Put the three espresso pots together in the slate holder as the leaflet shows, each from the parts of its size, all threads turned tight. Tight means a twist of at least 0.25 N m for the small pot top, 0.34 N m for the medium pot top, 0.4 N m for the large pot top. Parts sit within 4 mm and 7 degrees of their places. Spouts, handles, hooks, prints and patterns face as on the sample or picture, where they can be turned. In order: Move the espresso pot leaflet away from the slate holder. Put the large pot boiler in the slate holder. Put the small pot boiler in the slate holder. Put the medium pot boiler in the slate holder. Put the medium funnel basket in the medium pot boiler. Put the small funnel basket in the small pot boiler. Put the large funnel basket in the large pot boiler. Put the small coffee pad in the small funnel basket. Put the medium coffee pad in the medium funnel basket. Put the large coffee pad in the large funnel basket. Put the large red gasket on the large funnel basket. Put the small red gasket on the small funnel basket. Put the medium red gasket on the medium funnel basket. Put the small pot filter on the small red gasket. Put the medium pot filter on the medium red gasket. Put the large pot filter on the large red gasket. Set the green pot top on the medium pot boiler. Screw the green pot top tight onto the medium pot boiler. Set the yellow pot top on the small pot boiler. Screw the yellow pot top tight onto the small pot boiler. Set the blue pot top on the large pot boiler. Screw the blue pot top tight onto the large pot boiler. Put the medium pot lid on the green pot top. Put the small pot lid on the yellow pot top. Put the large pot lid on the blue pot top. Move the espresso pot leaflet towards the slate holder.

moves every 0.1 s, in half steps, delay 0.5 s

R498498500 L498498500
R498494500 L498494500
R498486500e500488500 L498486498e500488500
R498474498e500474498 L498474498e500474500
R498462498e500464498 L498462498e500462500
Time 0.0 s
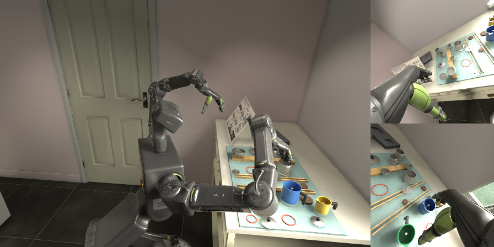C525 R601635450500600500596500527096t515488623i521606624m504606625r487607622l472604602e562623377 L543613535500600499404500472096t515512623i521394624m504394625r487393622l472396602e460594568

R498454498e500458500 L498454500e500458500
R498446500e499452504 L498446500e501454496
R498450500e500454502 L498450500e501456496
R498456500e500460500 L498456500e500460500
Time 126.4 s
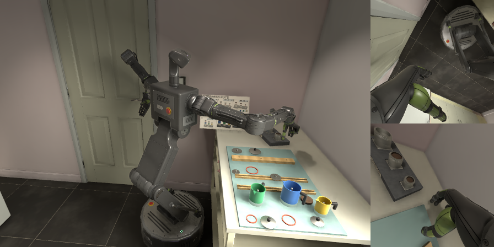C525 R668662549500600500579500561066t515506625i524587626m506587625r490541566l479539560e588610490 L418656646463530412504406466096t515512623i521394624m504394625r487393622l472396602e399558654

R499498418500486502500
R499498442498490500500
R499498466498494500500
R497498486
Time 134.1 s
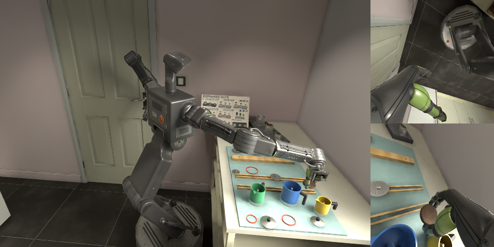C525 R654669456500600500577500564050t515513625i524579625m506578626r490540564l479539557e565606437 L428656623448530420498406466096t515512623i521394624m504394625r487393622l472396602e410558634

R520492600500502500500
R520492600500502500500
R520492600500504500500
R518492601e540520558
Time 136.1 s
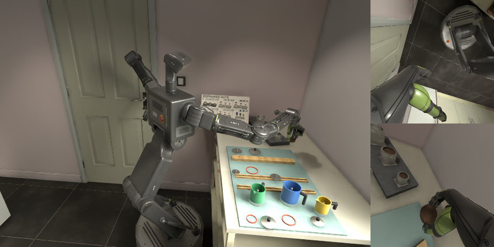C525 R673663550500600500582500557050t515513625i524579625m506578626r490540564l479539557e594624490 L428656623448530420499406466096t515512623i521394624m504394625r487393622l472396602e410557634

hold
hold
hold
B501500501
B506505509
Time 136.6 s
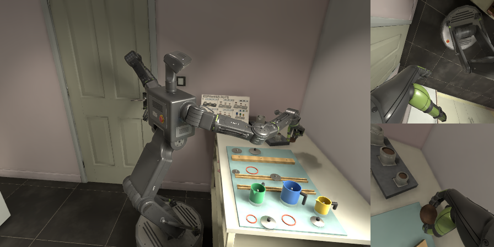C525 R673663549500600500582500557050t515513625i524579625m506578626r490540564l479539557e594624489 L429656623448530420499406466096t515512623i521394624m504394625r487393622l472396602e410557634

B516514524
B527524541
B535532555
B540537563
B542539565
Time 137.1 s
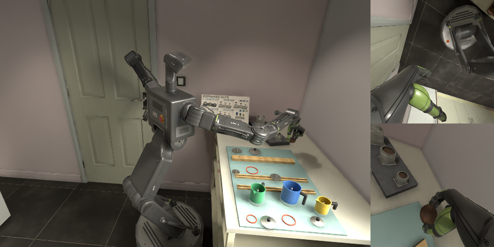C525 R673663550500600500582500557050t515513625i524579625m506578626r490540564l479539557e595624491 L428656623449530419499406466096t515512623i521394624m504394625r487393622l472396602e410557635

B540537563
B535533556
B528525544
B518516528
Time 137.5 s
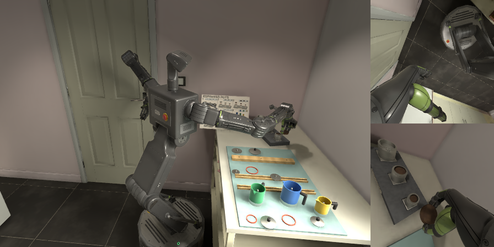C525 R674663593500600501573500568050t515513625i524579625m506578626r490540564l479539557e605624529 L421656632460530413503406466096t515512623i521394624m504394625r487393622l472396602e400558642

R503498490500500500500 B507506511
hold
hold
hold
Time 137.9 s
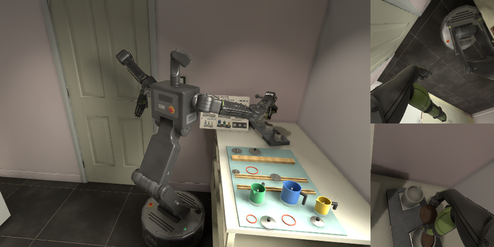C525 R665663652500600500560500580050t515513625i524579625m506578626r490540564l479539557e609624571 L409656644477529407509406468096t515512623i521394624m504394625r487393622l472396602e388557647

hold
hold
hold
hold
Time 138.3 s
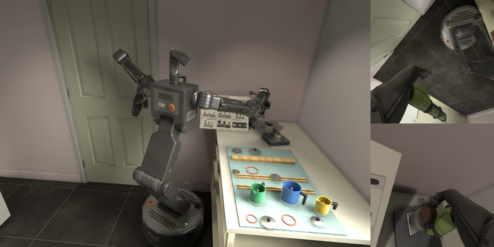C525 R662663660500600500557500582050t515513625i524579625m506578626r490540564l479539557e609624576 L407656644480530407510406468096t515512623i521394624m504394625r487393622l472396602e386557648

hold
hold
R502506496
R505516494
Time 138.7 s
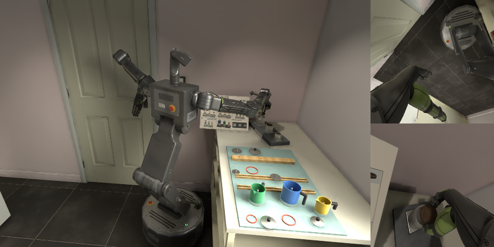C525 R662663661500600499557501582050t515513625i524579625m506578626r490540564l479539557e609624577 L407656645480529407510406468096t515512623i521394624m504394625r487393622l472396602e386558649

R502520496
R500516498
R498512498
R498512498
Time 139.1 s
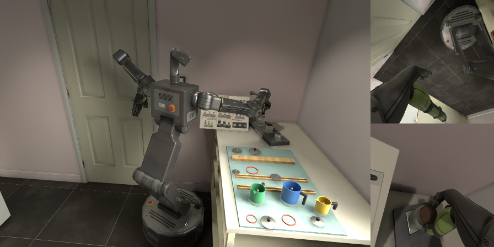C525 R662663660500600500557500582050t515513625i524579625m506578626r490540564l479539557e609624577 L407656644480530407510406468096t515512623i521394624m504394625r487393622l472396602e386557648

R498508498
hold
hold
Rt500502500
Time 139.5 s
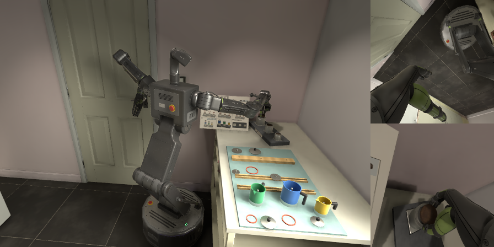C525 R663668660500600500557500582050t515513625i524579625m506578626r490540564l479539557e609626577 L407656644480530407510406468096t515512623i521394624m504394625r487393622l472396602e386557648

Rt500501500i500499500m500499500
Rt500499500i500501500m500501500
Rt500497500i500504500m500504500
Rt500495500i500506500m500506500
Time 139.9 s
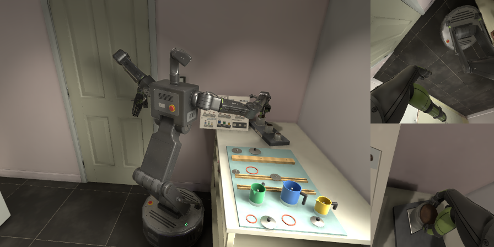C525 R663669660500600500557500582050t515513625i524579625m506578626r490540564l479539557e609627577 L407656644480530407510406468096t515512623i521394624m504394625r487393622l472396602e386557648

Rm500506500r500500501l500500501
Ri500502500r500500502
Rl500500502
Rt500498500i500502500m500503500
R498494498
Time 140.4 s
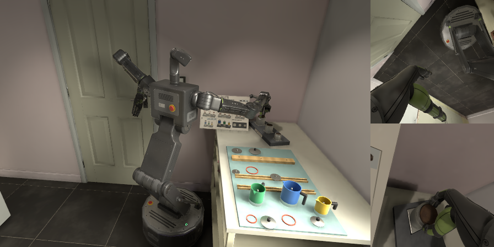C525 R663669660500600499557500582057t515511625i524583626m506582626r490540564l479539557e609627577 L407656644480530407510406468096t515512623i521394624m504394625r487393622l472396602e386557648

R498490498
R500478498
R500466498
R498452498
R498444498
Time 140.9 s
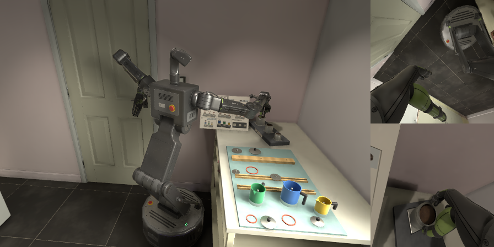C525 R663669660500600500557500582064t515507625i524586626m506587626r490540566l479539559e609626576 L407656644480530407510406468096t515512623i521394624m504394625r487393622l472396602e386557648

R498450498
R498464498
R500480498
hold
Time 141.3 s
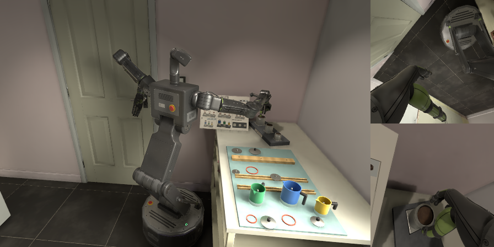C525 R663664660500600500557500582066t515507625i524587626m506588626r490540566l479539560e609624577 L407656644480530407510406468096t515512623i521394624m504394625r487393622l472396602e386557648

hold
R498498500
hold
hold
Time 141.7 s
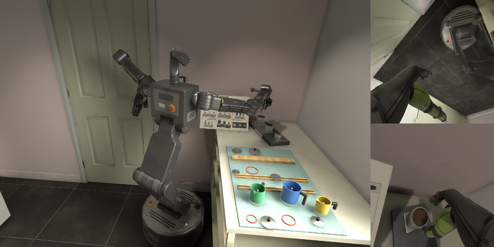C525 R663655660500600500557500582066t515507625i524587626m506588626r490540566l479539560e610621577 L407656644480530407510406468096t515512623i521394624m504394625r487393622l472396602e386557648

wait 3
Rt500499500i499502500m500499499
Rt500495500i497506501m499488496
Rt500489500i494512500m499466479
Rt500485499i493515499m500461462
Rt500486498i494511497m501472460
Ri497506498m501489475
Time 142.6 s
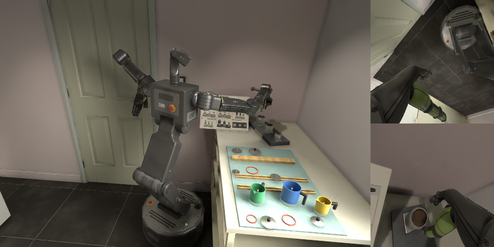C525 R663655660500600500557500582066t515507625i524587626m506588626r490540566l479539560e610621577 L407656644480530407510406468096t515512623i521394624m504394625r487393622l472396602e386557648

hold
Rm500499494
Rm500500495
hold
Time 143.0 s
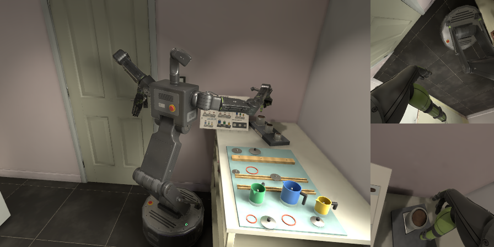C525 R663655660500600500557500582069t515491624i516603624m506546588r490540566l479539560e610621577 L407656644480530407510406468096t515512623i521394624m504394625r487393622l472396602e386557648

R496496498t500505501i499490502
R489494485502494500500t500512502i499481497
R481492468500486500500t501513501i500483495
R469488449500476500500t501512498i501486485
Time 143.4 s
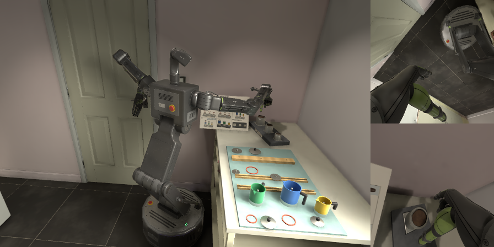C525 R663655660500600500557500582072t515487623i515605623m506543576r490540566l479539560e610621577 L407656644480530407510406468096t515512623i521394624m504394625r487393622l472396602e386557648

R457484433500468500500t500510492i501489486
R452482423500464500500t500512485i501490490e503492408
R450482421500462500500t500510485i501490497
R451482425500464502500t501512490i502489500
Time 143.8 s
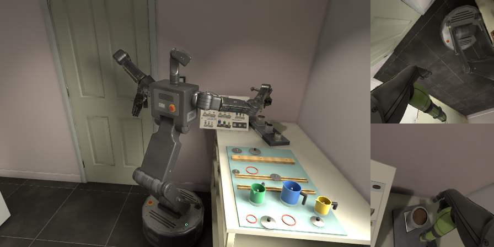C525 R661654657500600500553500585052t515498625i515587622m506543574r490540566l479539560e610621573 L407656645480530407510406468096t515512623i521394624m504394625r487393622l472396602e386557648

R455484431500466502500t501511495i501488500
R465488446500472502500t501510498i501495499
R476492463500482502500t501509499i500496499
R488494483500492502500t501507500i500498500
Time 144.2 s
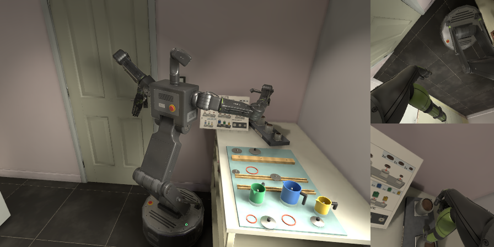C525 R651651641501600500529500596030t516514611i516573608m506543574r490540566l479539560e611621554 L407656644480530407510406468096t515512623i521394624m504394625r487393622l472396602e386557648

Rt500504500i500499500
R500498500500500500500t500498499i501496499m500500499l500500499
Rt500499500i500499500m500501500l500499500
Ri500499500 B500500499
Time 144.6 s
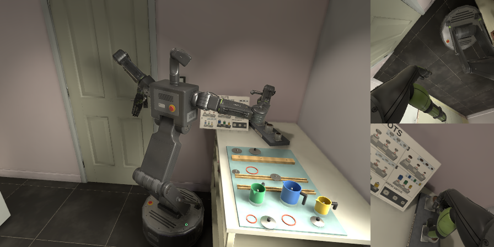C525 R643649629500600500509500600012t517526606i518564607m506543574r490540566l479539560e609618542 L407656644480530407510406468096t515512623i521394624m504394625r487393622l472396602e386558648

Rt500503501i499501501m500500501l500500501 B495500493
R498498500t500501499i500499499l501500500 B487500480
Rt501503498i501496498m500500498r500500498l501501498 B478501465
Rt500502500i500501500m500501500r500500501l501500500 B470502452
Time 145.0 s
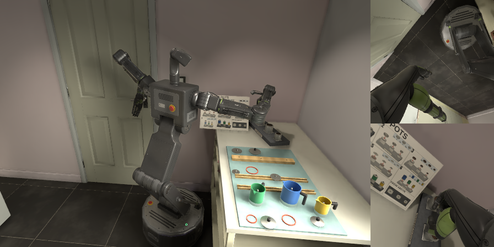C525 R643648629500600500508500600009t517528606i518561607m506543574r490540566l479539559e609618541 L407656644480530407510406468096t515512623i521394624m504394625r487393622l472396602e386558648

Ri500501501m500500501r500500501l500500501 B463502442
Rl500500501 B458502435
B455503430
B454503428
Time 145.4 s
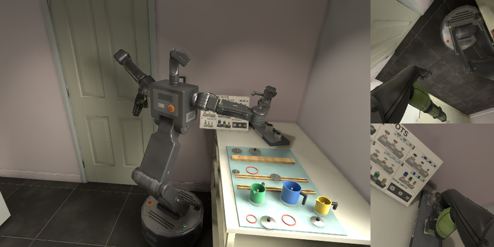C525 R643649616500600499514501599006t518531606i518560607m506543574r490540565l479539559e603618529 L408656645474529408509406468096t515512623i521394624m504394625r487393622l472396602e387557649

B455503430
B458503434
B463503441
B470502451
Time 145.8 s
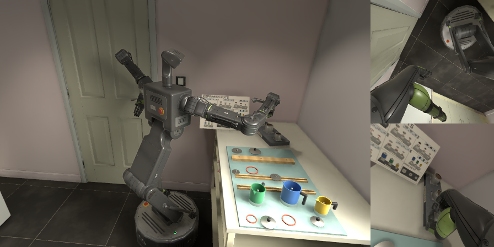C525 R634648570500600500533500594005t518532606i518561608m506543575r490540566l479539560e579618493 L409656644457530415502406466096t515512623i521394624m504394625r487393622l472396602e390557653

B477501463
B485500477
B494500491
hold
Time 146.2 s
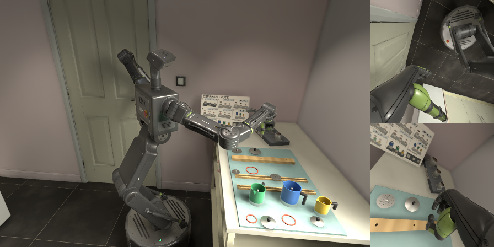C525 R615648525500600500552500586005t517532606i518561608m506543575r490540566l479539560e546618462 L410656643441530425495406466096t515512623i521394624m504394625r487393622l472396602e394558657

hold
R501516502 B499500499
R498532501
R496556500
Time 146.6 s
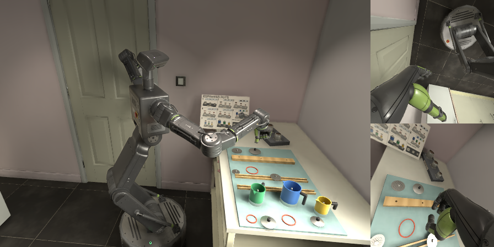C525 R605648509500600500558500581005t517532606i518561608m506543575r490540566l479539560e532618452 L410656643435530430492406467096t515512623i521394624m504394625r487393622l472396602e395558658

R499576503
R504590505
R505596506500498500500
R503592505
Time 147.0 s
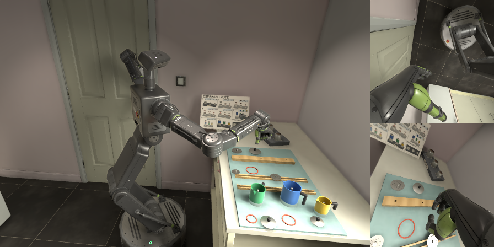C525 R606652510500600500558500581005t517532606i518561608m506543575r490540566l479539560e532619451 L411656644435530430493406467096t515512623i521394624m504394625r487393622l472396602e395558658

R502582504
R501560502500500500500
R499538503
R499516503
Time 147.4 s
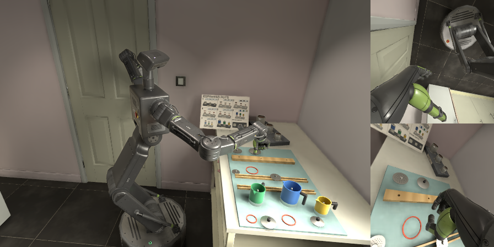C525 R607671511500600500558500582005t517532606i518561608m506543575r490540566l479539560e531624452 L411656643435530430492406467096t515512623i521394624m504394625r487393622l472396602e395557658

hold
R500498500
hold
hold
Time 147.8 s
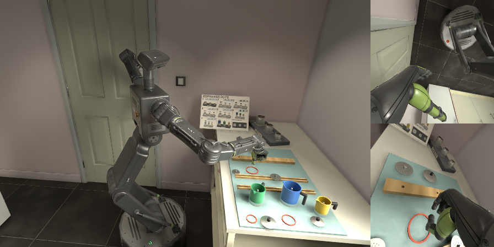C525 R607686511499600500557500582005t517532606i518561608m506543575r490540566l479539560e531630454 L411656643435530430492406467096t515512623i521394624m504394625r487393622l472396602e395557658

R499508498
R500520496
R501524497
R501522497
R499522498
R498518501
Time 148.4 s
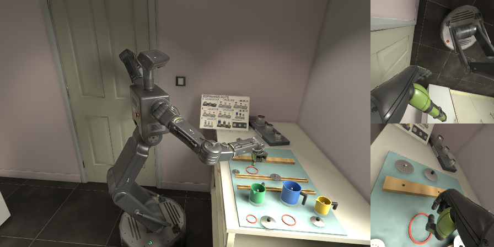C525 R607687512500600500557500582005t517532606i518561608m506543575r490540566l479539560e531630454 L411656643435530430492406467096t515512623i521394624m504394625r487393622l472396602e395557658

R498510501
hold
hold
Rt500505500i500495500
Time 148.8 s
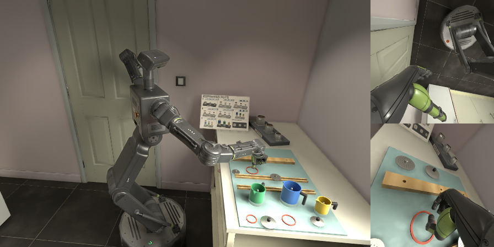C525 R608692511499600500557500582005t517532606i518561608m506543575r490540566l479539560e531633455 L411656643435530430492406467096t515512623i521394624m504394625r487393622l472396602e395558658

hold
Ri500495500
Ri501495500
Rt500501500i501495500
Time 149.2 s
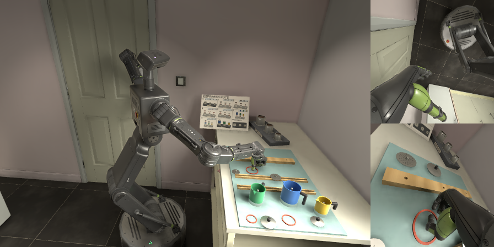C525 R608694511499600500557500582005t517532606i518561608m506543575r490540566l479539560e531633456 L411656643435530430492406467096t515512623i521394624m504394625r487393622l472396602e395557658

Rt500501500i501495500
Rt500502500
Rt500500499i500499499
Rt500503498i500497498m500500498r500500498l500500499
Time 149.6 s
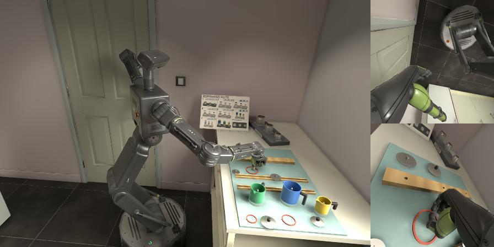C525 R608694511500600500557500582000t518537607i519556608m506543575r490540566l479539560e531633456 L411656643435530430492406467096t515512623i521394624m504394625r487393622l472396602e395557658

Ri500496497m500500497r500500497l500500497
Rt501504498m500500497
R498494501m500500497r500500497l501500497
R500490500m500500497r500500497
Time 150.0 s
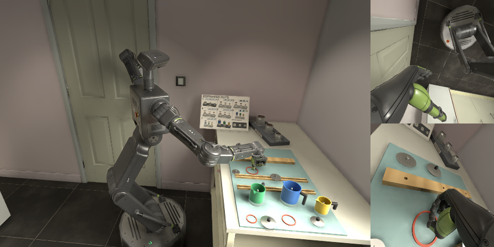C525 R608694511500600500557500582000t517538607i519552609m506543575r490540566l479539560e531633456 L411656643435530430492406467096t515512623i521394624m504394625r487393622l472396602e395557658

R500486500m500500497l501501498
R499482498i501496498m500500497r500500497l500500498e502486495
R497480499
R498478501m500500497r499501498l500501498
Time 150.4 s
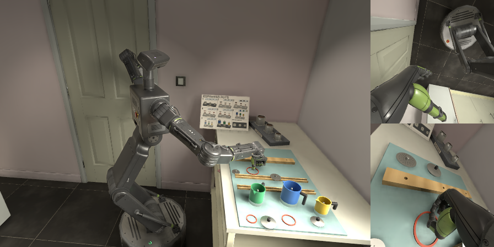C525 R607694511499600500557501582000t517538606i519552608m506543571r490540563l479539557e531633456 L411656643435530430492406467096t515512623i521394624m504394625r487393622l472396602e395558658

R498478501
R500480500
R500488500m500501499r500501499l500501499
hold
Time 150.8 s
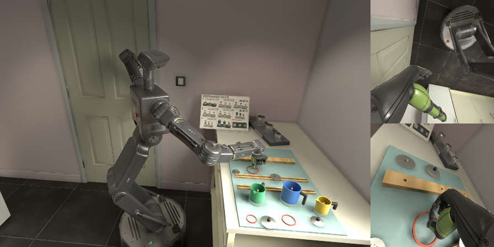C525 R608691511500600500557500582000t518538606i519552608m506544567r491540559l479539554e531631455 L411656643435530430492406467096t515512623i521394624m504394625r487393622l472396602e395558657

hold
hold
hold
hold
